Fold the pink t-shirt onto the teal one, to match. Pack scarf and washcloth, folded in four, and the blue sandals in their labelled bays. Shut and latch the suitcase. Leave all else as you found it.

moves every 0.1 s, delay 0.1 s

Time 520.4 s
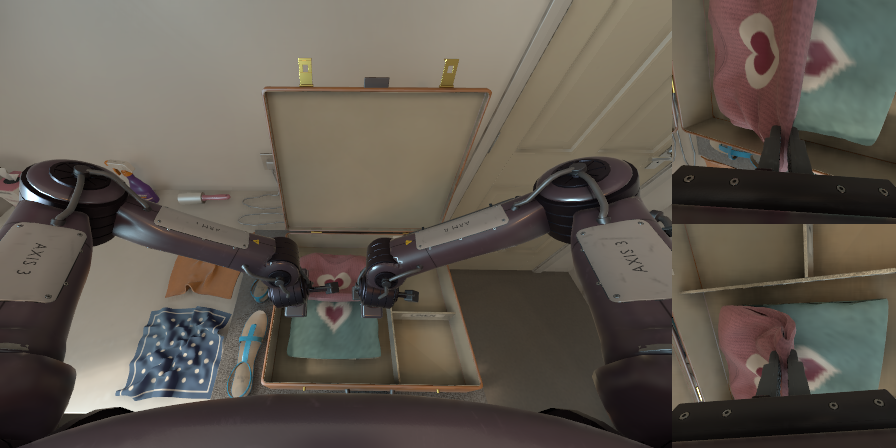C551 R518669320500595532498532405008e577557306 L474669321501595532499533405008e414557306 E500552

R500510486e504516496 L500510486e493517494
R501510486499501500500 L499510486499500500500
R500510486 L500510486
R500510486499500500500 L500510486
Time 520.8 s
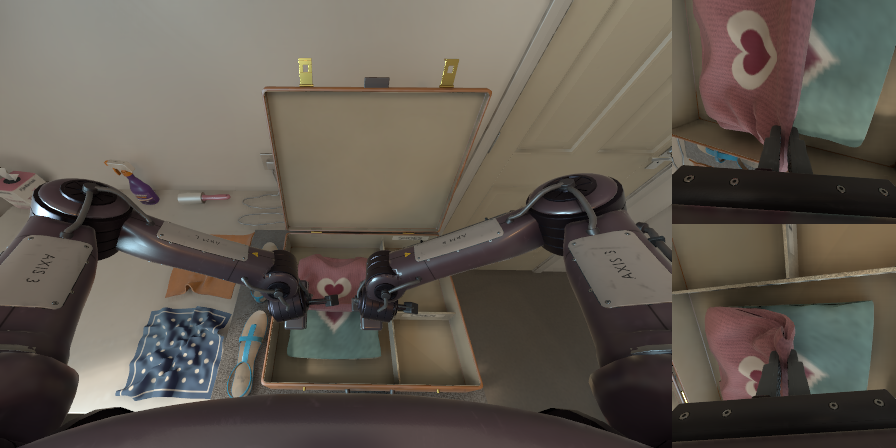C551 R518674314501595531498531405008e578563305 L474674315501595531498531405008e412563304 E500552

R500510486 L500510486499500500500
R500509486499500500500 L500510486
R500510486e502512496 L500510486499500500500e498512496
R500510486499501500500e506517493 L500510486e495515493
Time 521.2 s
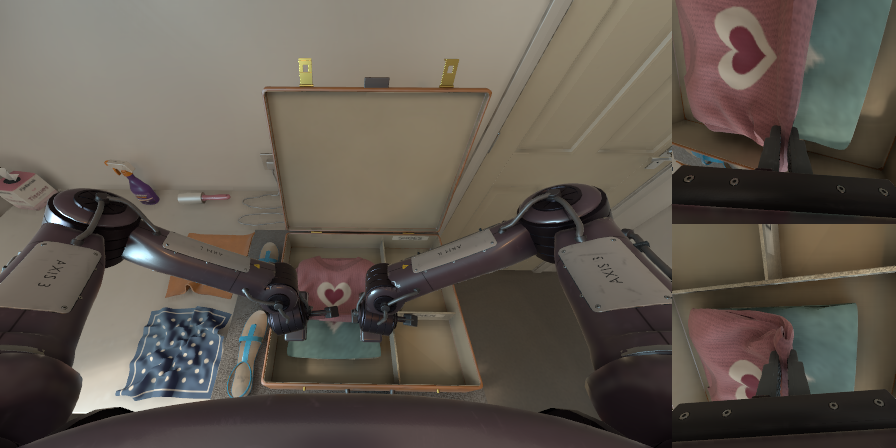C551 R518678309500595530498530405008e577567304 L474679310501595530498530405008e412568303 E500552

R500510486e504514494 L500510486499500500500e497513495
R500509486499500500500 L500510486e500509497
R500509486 L500509486
R500510486499500500500 L499509486499500500500
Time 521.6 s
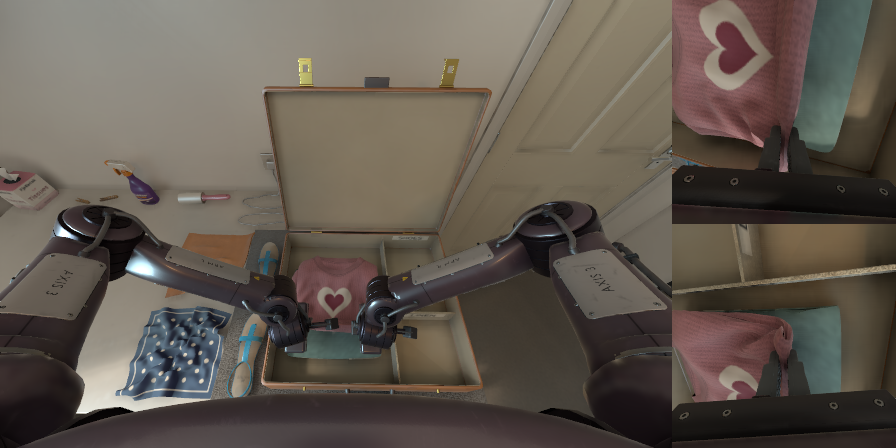C551 R518683303501596529498529404008e577572302 L474683304501596529498529404008e412573301 E500552

R500510486 L500510486
R500509487498501501500 L500510488499500500500
R500508489e504510494 L500508489498501500500e498509495
R500507491499500500500e505511493 L500507491e496510493
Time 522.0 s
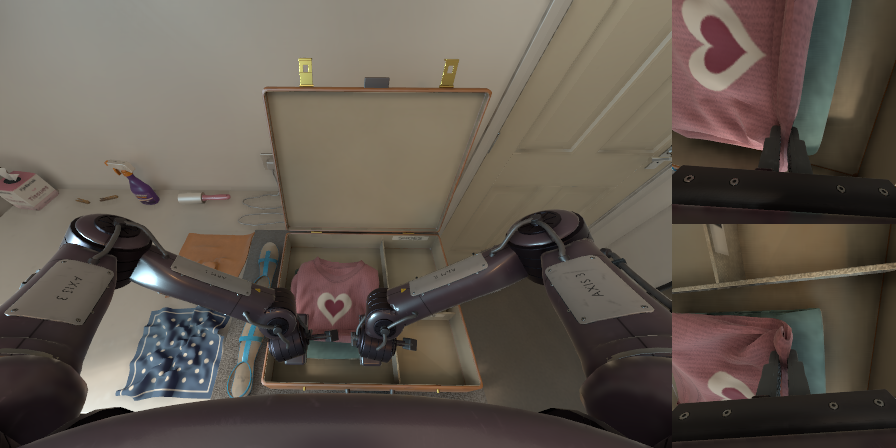C551 R518687298500596527498527404008e578576300 L474688299501596527498527404008e412576299 E500552

R500506493499500500500e504509494 L500505493499500500500e496508494
R500503496e503504497 L500502496e498504497
Re501501499
L500500499
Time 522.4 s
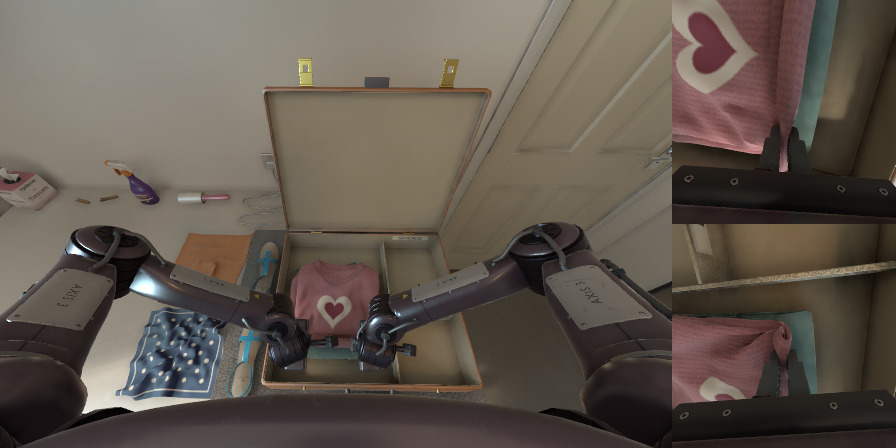C551 R517690296500597526498526404008e579579299 L474690297501596526498526404008e411579298 E500552

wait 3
R501499499500500500521 L500500498500500500520
hold
R500500499
L500499499
